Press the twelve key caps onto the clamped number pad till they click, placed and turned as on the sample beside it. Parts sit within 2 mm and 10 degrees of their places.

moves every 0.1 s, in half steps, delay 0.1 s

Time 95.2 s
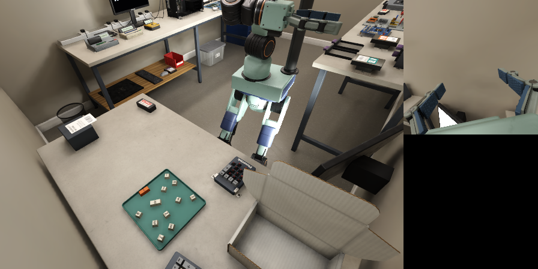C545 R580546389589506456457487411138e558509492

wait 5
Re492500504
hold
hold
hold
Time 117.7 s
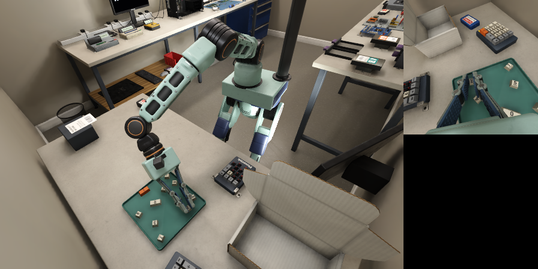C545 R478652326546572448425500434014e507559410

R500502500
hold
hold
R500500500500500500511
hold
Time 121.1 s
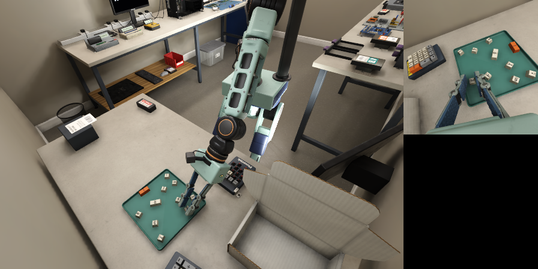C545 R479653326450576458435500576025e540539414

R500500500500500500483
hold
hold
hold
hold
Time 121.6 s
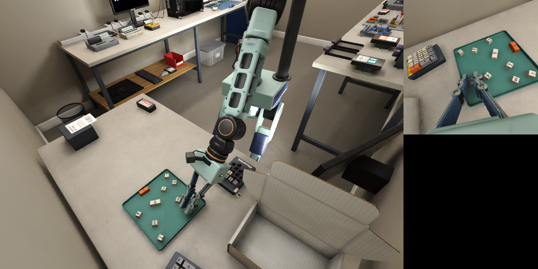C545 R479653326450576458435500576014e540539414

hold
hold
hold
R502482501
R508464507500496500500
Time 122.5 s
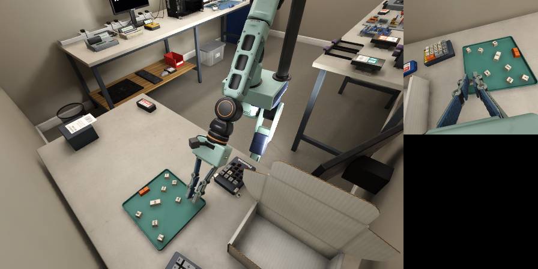C545 R486644332462576447419500558014e543531422

R546488538500450500500e525482526
R552490546500442500500e491474533
R566490553500424500500e468474535
R577492559501414498500e458480528
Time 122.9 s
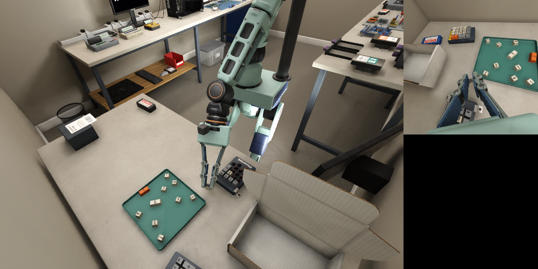C545 R498641342488575435402499518014e551526429

R580496562503410499500e459490513
R577500557503410499500e464502494
R573506551503416499500e471514479
R561514543501430498500
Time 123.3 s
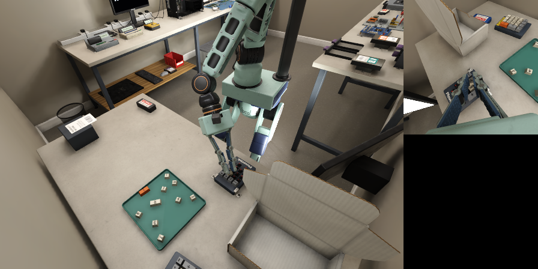C545 R515640355530576442411499454013e543524432

R544518531501450498500
R526514518501470498500
R511506506500486500500
hold
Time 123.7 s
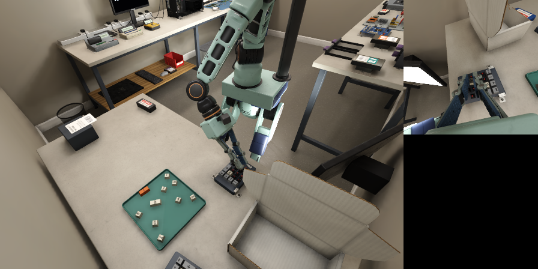C545 R523643361548575455431500427013e539527428

hold
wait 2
R499502497
hold
R498500499
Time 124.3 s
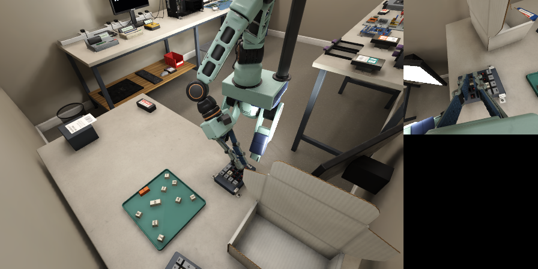C545 R523643360548575455432500427013e539527427

hold
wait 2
R503510499
R503520499502498501500
R502522501
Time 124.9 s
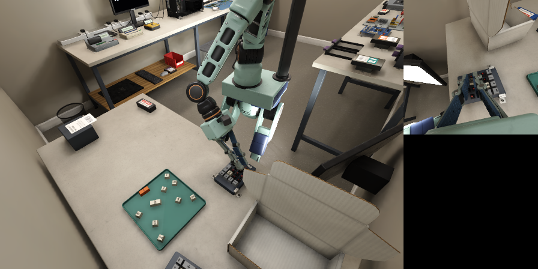C545 R523644360548576455432500427013e539528427

R500516500500500500500
R500514500
R502516501
R500516500
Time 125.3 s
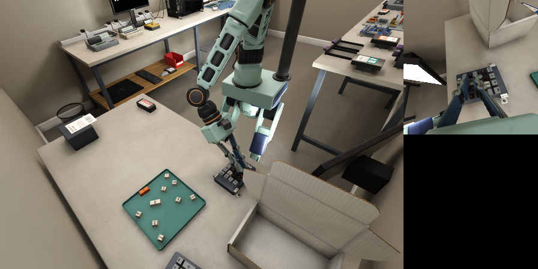C545 R523648360548576455432500427013e538530424

R501518498
hold
R501520498
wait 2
R501510498
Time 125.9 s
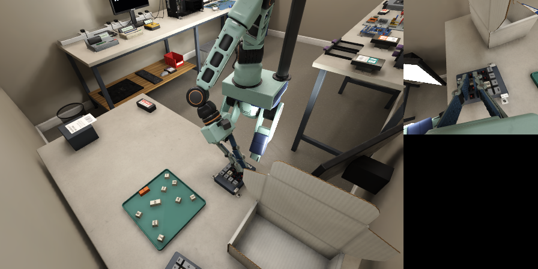C545 R523648360548575455432500427013e538530424

R501500498502500501510
R500500500502500501508
hold
R500500500
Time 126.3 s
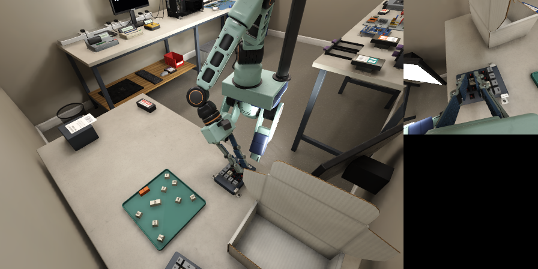C545 R523648360548576456432500427022e538530424

R501498498
R501484498
R495472496500502500503
R466470482500508500500e501496504
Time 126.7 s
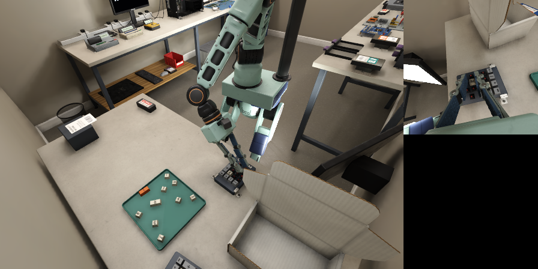C545 R523646360548576456432500427022e538529425

R436478460500516500500e490512486
R411488445498524499500e477524475
R398492436498530499500e469532468
R392498434498530499500e466538465
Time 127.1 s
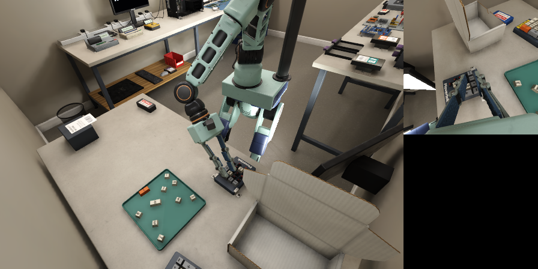C545 R508641351542575449422500437025e536531423

R391502431498532499500e464542464
R391506431497532501500e463544466
R391508431497532501500e461548465
R389514431497532501500e459554466
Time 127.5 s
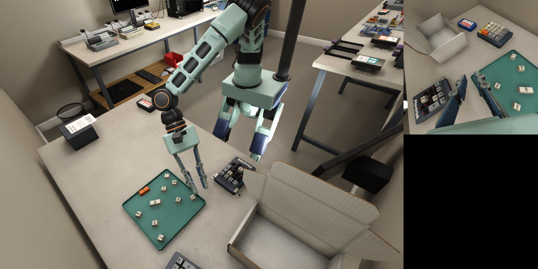C545 R485642336530575441410501456025e528540415

R391518431497532501500e458558468
R399520437497530501500e461558471
R406522441497528501500e462558476
R426522452497522501500e468552482
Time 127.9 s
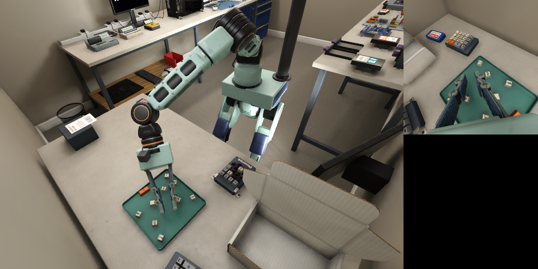C545 R462646321517575436403501476025e519553408

R449522469497516501500
R476512485
R491504495
hold
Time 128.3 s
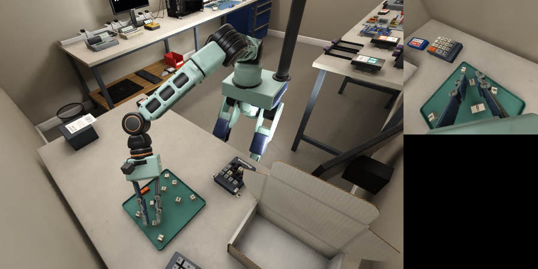C545 R453649316511574434401501485025e513562405

hold
R503510499
R504520499497500501500
R504520499
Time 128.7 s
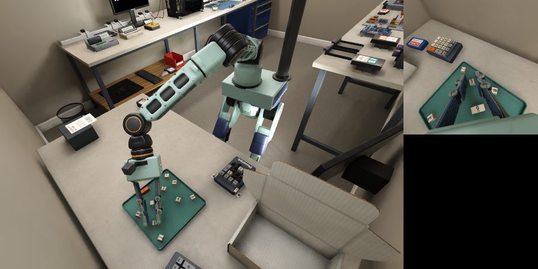C545 R453650315510574433401500485025e513562405

R502510501
hold
hold
R500500500500500500483
hold
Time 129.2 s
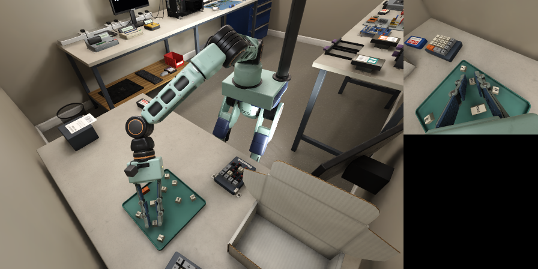C545 R454652315510573433401500485025e513563405

hold
hold
hold
hold
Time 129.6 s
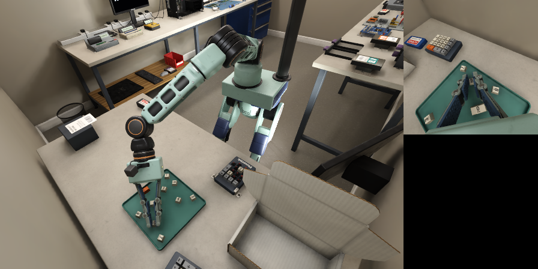C545 R454652315510573433401500485014e513563405

hold
hold
R502482501
R509466505500504500500
R535460521500520500500
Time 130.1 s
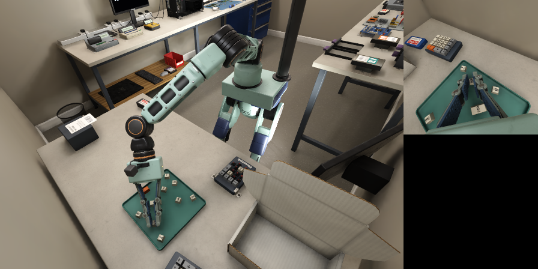C545 R454651315510573433401500485014e513562405

R566466536502538501500e605412520
R593470550502550501500e633402537
R604478560502556501500e636406555
R606484565503556499500e623420565
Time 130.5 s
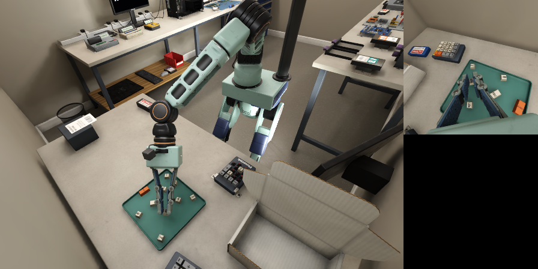C545 R466643322493573432401500510014e533545410

R604488565503550499500e608438566
R605494563503544499500e602454564
R604498565503538499500
R604500565502534501500
